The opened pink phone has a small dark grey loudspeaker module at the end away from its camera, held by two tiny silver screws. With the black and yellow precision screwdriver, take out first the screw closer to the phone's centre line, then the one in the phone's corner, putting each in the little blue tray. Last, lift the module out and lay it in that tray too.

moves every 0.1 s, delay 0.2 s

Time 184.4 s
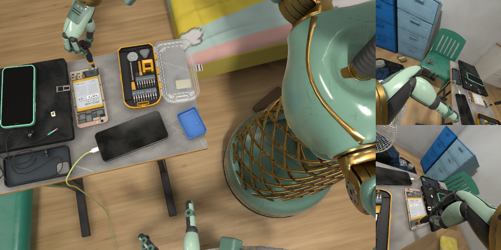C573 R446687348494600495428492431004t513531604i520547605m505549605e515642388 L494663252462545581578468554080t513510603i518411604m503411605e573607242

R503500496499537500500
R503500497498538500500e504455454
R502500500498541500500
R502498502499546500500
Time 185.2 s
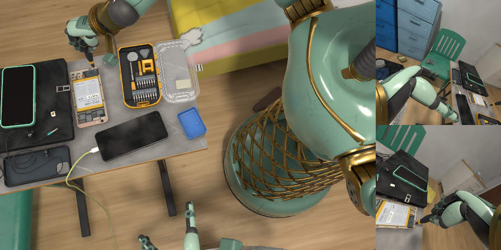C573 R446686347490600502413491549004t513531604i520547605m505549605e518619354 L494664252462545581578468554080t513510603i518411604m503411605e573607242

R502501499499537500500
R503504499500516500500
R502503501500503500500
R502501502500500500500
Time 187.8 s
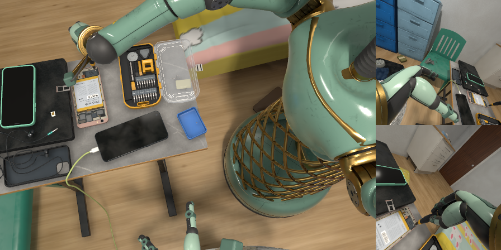C573 R447688346492600506441491581004t513531604i520547605m505548605e514626345 L494663251462545581578468554080t513510603i518411604m503411605e573607242

R502502501502464499500
R502502501501463499500e505490528
R502502501501463499500
R501502501501464499500
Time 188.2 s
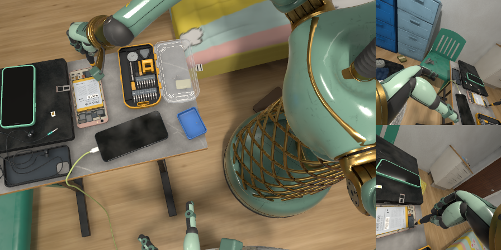C573 R447688346491599504410490543004t512531604i520547605m506549606e518619354 L494663252462545581578468554080t513510603i518411604m503411605e572607242

R501503501501464498500
R501503501502463499500
R501503502502463499500t501509497m499494497
R500503502501463499500
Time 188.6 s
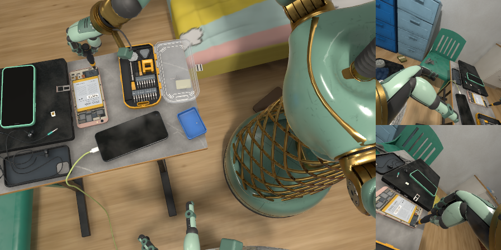C573 R447688346491600501401492489004t512531604i520546605m506549606e518622373 L494663251462545581578468554080t513510603i518411604m503411605e572607242

R500502503501463499500
R500502504502464499500
R500502503502463499500
R501502501501464499500
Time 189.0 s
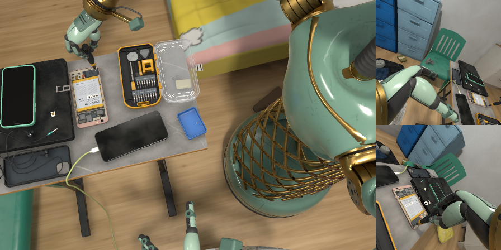C573 R447688347492600500421494438004t512530604i520546605m505548605e515638386 L494663252462545581578468554080t513510603i518411604m503411605e572607242

R501502500500471500500
R501501500500479500500
R502498500501488500500
R502496499500498500500
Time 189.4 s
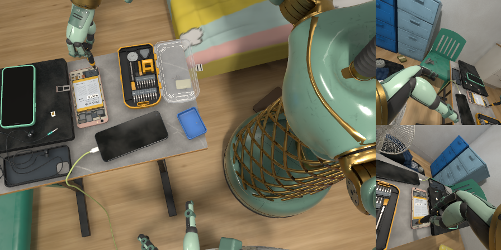C573 R446688347494600498458495409004t512530604i520546605m505548605e509646380 L494664252462545581578468554080t513510603i518411604m503411605e572607242

R502495500500515500500
R502497500499529500500t502510497m500495498
R503498500498536501500
R502499499498539501500e513478508
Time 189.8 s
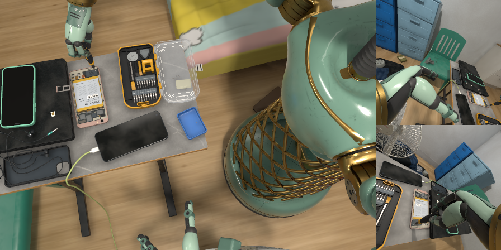C573 R446687347494600499450496414004t512530604i520546605m505548605e512642384 L494664252462545581578468554080t513510603i518411604m503411605e573607242

R502500498497541500500
R502501497497542500500
R502500498497543500500e505458450
R501499501497545500500
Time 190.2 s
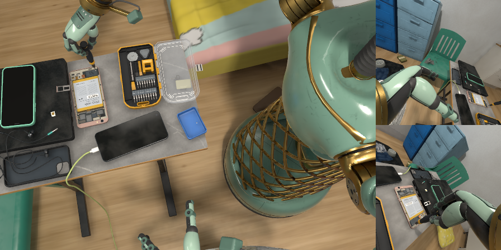C573 R446687347493600500410494457004t513530604i520547605m505549605e517629382 L494663252462545581578468554080t513510603i518411604m503411605e573607242

R500498502498548500500
R500499501498549501500
R501500501498549501500
R501500501497549501500
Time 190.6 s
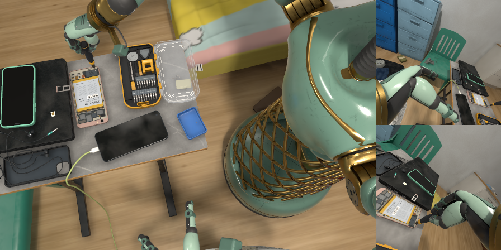C573 R446687347493600502403493525004t513530604i520547605m505549605e519619355 L494663252462545581578468554080t513510603i518411604m503411605e573607242

R501501501497548500500
R502503500498533500500
R502504500500513500500
R502502501
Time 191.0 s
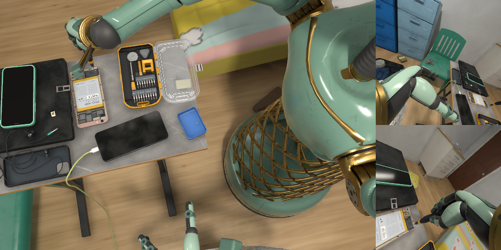C573 R446687347494600502444494583004t513530604i520547605m505549605e514628343 L494664251462545581578468554080t513510603i518411604m503411605e573607242

R502501501500500500500t501506498i498496498m500496499
hold
hold
R502501501t501507498i499496499
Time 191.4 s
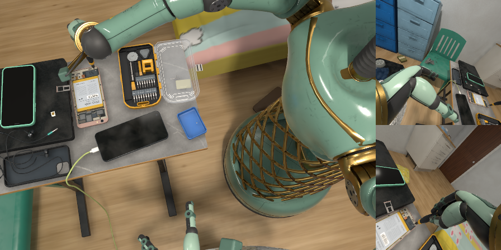C573 R446687347494600503449494586005t513530604i520547605m505549606e513629342 L494663252462545581578468554080t513510603i518411604m503411605e573607242

R503501501
hold
hold
hold
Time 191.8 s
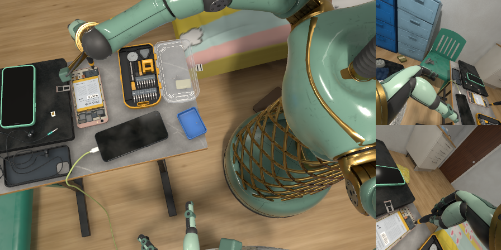C573 R447688347494600503449494586005t513530604i520547605m505548606e514629342 L494664252462545581578468554080t513510603i518411604m503411605e573607242

R503500502
hold
hold
hold
hold
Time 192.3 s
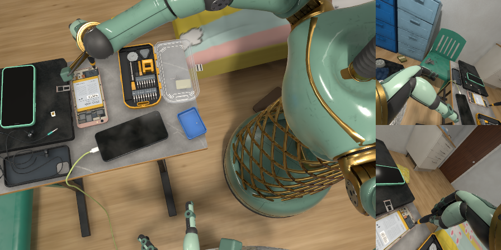C573 R447688347494600503449494586005t513530604i520547605m505548606e514628342 L494664252462545581578468554080t513510603i518411604m503411605e573607242

R502501502
hold
R501501501e496504504
R501502501500499500500
R501502502500492500500
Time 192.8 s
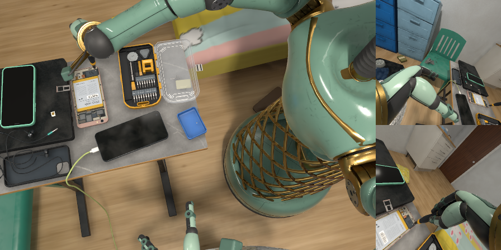C573 R447688347494600503449494586005t513530604i520547605m505548606e514628343 L494663251462545581578468554080t513510603i518411604m503411605e573607242

R501502502501484500500
R501502502501475501500t500509497i499496498m500496498
R501502501501467501500t500510497i499495498
R502502501502464500500m500495498
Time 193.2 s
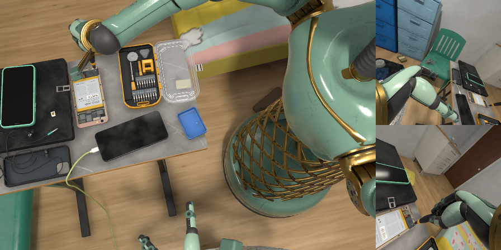C573 R447688348492600503430493571005t513530604i520547605m505548606e516623346 L494664251462545581578468554080t513510603i518411604m503411605e573607242

R502502501502464500500
R502502502502463501500
R502502502502463501500
R502502501502463500500
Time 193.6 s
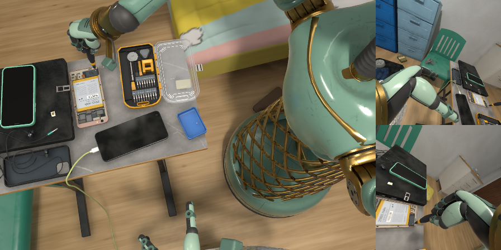C573 R447688348490600501403490524005t513530604i520547605m505548606e520617355 L494663251462545581578468554080t513510603i518411604m503411605e572607242

R501502501502463500500
R500502502502463501500
R500502502502464501500
R500502503502464501500
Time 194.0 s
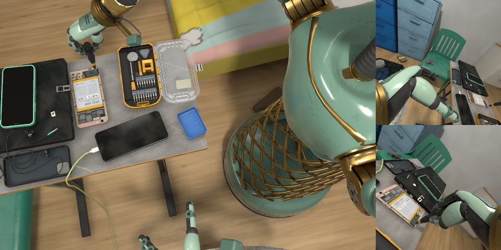C573 R447688347489599499406490468005t513530604i520547605m505548606e518625379 L494663252462545581578468554080t513510603i518411604m503411605e572607242

R501502504502464501500
R501502503502463500500
R501502501502464500500
R501502500501471501500
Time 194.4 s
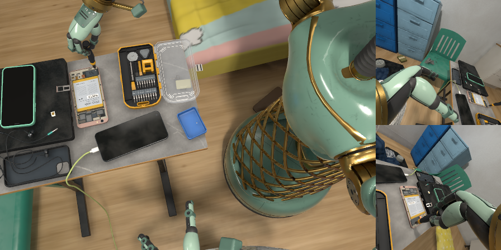C573 R447688348490599497436491424005t513530604i520547605m505548606e515641388 L494663252462545581578468554080t513510603i518411604m503411605e572607242

R502501500500479501500
R502498500500488500500
R502495500500499500500
R502495499500517500500
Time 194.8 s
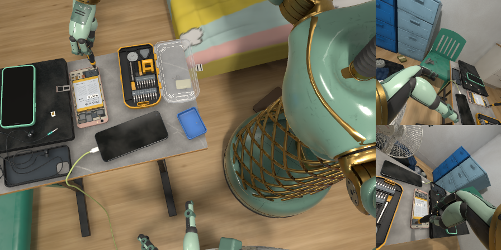C573 R447688348490599494464491407005t513530604i520547605m505548606e510646383 L494664252462545581578468554080t513510603i518411604m503411605e572607242

R503497499500533499500
R503499498498538499500e515480512
R502499498497539500500
R502500497498539499500
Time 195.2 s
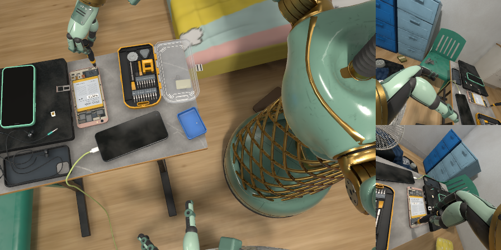C573 R447687348490599498430491429005t513530604i520547605m505548606e516639389 L494663252462545581578468554080t513510603i518411604m503411605e573607242

R502500496498538499500
R501500498498539499500e503459444
R501499500498542499500
R500498501498547500500
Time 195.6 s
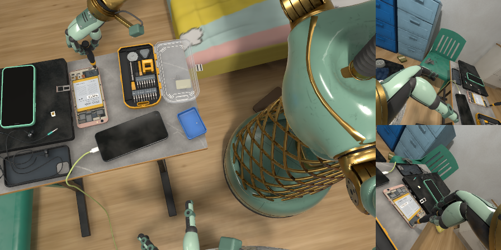C573 R447687347491600501403491479005t513530604i520547605m505548606e519621374 L494663252462545581578468554080t513510603i518411604m503411605e573607242

R500499500498549500500
R499500500498549500500
R499501500498549499500e484525470
R500501500497548499500
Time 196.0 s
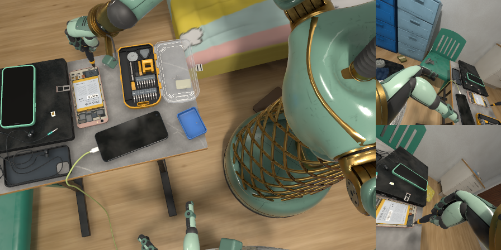C573 R447686348493600505414491550005t513530604i520547605m505548606e518619349 L494664251462545581578468554080t513510603i518411604m503411605e573607242

R501502500498535499500t500509497m500494497
R502503500499515500500
R503502501500503500500
hold
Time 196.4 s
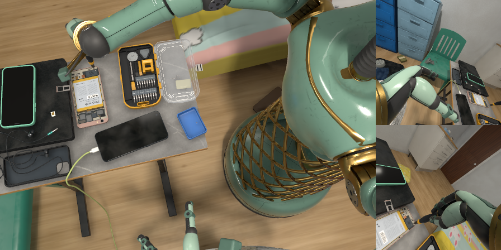C573 R446687347496600504449495586005t513530604i520547605m505548606e513629342 L494664251462545581578468554080t513510603i518411604m503411605e573607242

hold
hold
R500502502
hold
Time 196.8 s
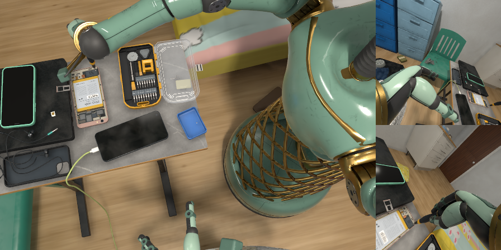C573 R447687347497600504448494586005t513530604i520547605m505548606e513629342 L494664252462545581578468554080t513510603i518411604m503411605e573607242

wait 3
R502501501
hold
hold
R502500501
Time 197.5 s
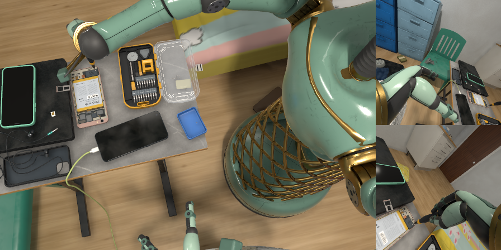C573 R446688347497600504448494585005t513530604i520547605m505548606e513630342 L494664252462545581578468554080t513510603i518411604m503411605e573607242

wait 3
R502501501
R502502501
R501502501500499500500
R501502501500493500500
R501502502501484500500
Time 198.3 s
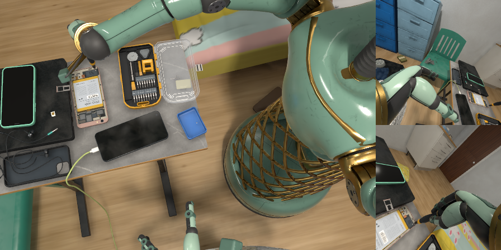C573 R446688347496600505448494585005t513530604i520547605m505548606e513630342 L494663251462545581578468554080t513510603i518411604m503411605e573607242

R501502502501474501500
R502502502501467501500
R502502502501464500500
R502502501501463500500e505489528
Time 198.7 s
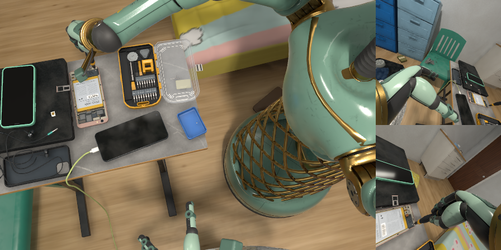C573 R447688347494600505421492561005t513530604i520547605m505548606e517622346 L494663251462545581578468554080t513510603i518411604m503411605e573607242

R502502501501463500500
R502502501501463500500
R501502501501463500500
R501502500501463500500
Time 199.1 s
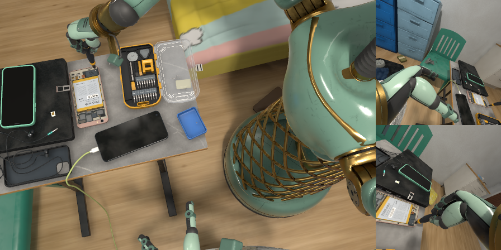C573 R447688347492600503401491510005t513530604i520547605m505548605e519618360 L494663252462545581578468554080t513510603i518411604m503411605e572607242

R501502501501464500500i499496499
R500502502501464501500
R500502503501463501500
R500502504501463500500
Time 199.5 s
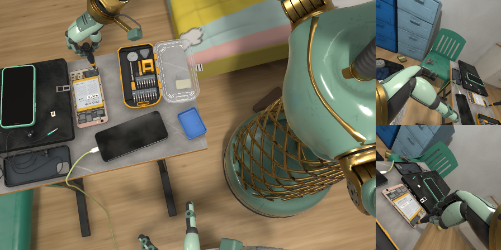C573 R447688347491600500411491456005t513530604i520547605m505548605e517630383 L494663252462545581578468554080t513510603i518411604m503411605e572607242

R500502504501463500500
R501502502501465501500
R501501501501471501500
R501501500500479501500
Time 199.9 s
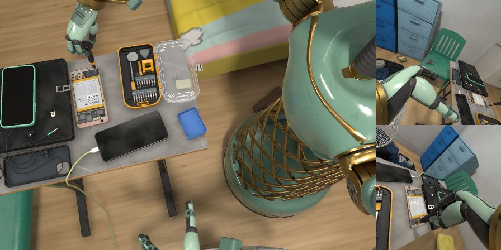C573 R446688348491600497447492416005t513530604i520547605m505548605e513644386 L494663252462545581578468554080t513510603i518411604m503411605e572607242

R502498499500488500500
R502495500500498500500
R502495500500516500500
R503497500500531500500
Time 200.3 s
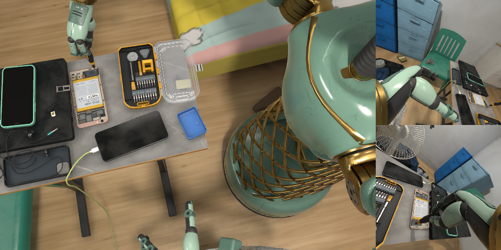C573 R446687348491600495464492407005t513530604i520547605m505548606e510646381 L494664252462545581578468554080t513510603i518411604m503411605e573607242

R504498499499537500500
R503499498498539500500e512476503
R502500497498539500500
R502501496498540500500e504459465
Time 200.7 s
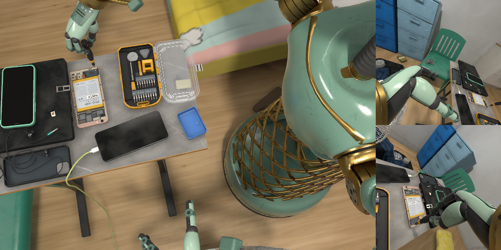C573 R447687348490600500422492438005t513530604i520547605m505548606e517636388 L494663252462545581578468554080t513510603i518411604m503411605e573607242

R502500498498541499500e504456443
R501499500498543499500
R501499501498547500500
R500499500498549501500
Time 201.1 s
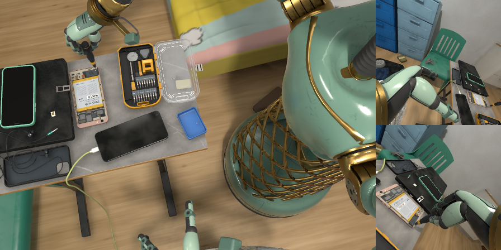C573 R447687347492600503400492495005t513530604i520547605m505548606e519619366 L494664252462545581578468554080t513510603i518411604m503411605e573607242

R500500500499549501500
R500501500498549500500e485525468
R500501500498549500500
R501502500498535499500
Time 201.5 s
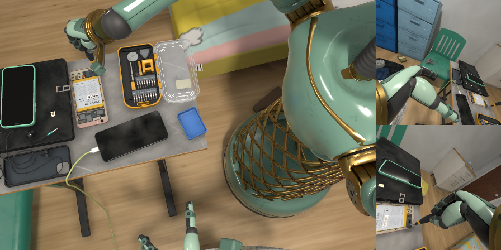C573 R446686347494600506424492565005t513530604i520547605m505548606e517623346 L494664251462545581578468554080t513510603i518411604m503411605e573607242

R502503499499515499500
R502502501
hold
R502500502
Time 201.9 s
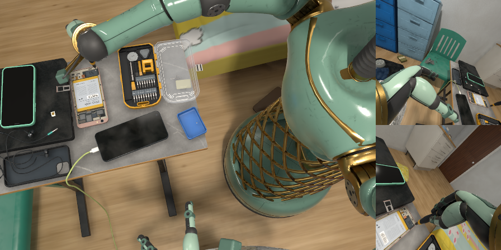C573 R446687347497600505449494586005t513530604i520547605m505548606e513631341 L494664251462545581578468554080t513510603i518411604m503411605e573607242

hold
hold
R501500501500499501500
R502500502499499503500
R503501502
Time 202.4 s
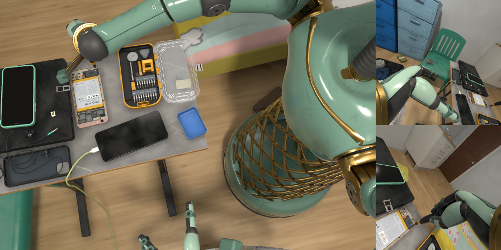C573 R446687347497600506449494586005t513530604i520547605m505548606e513630341 L494664251462545581578468554080t513510603i518411604m503411605e573607242

R502501501499500502500
hold
R501500501500500500500
hold
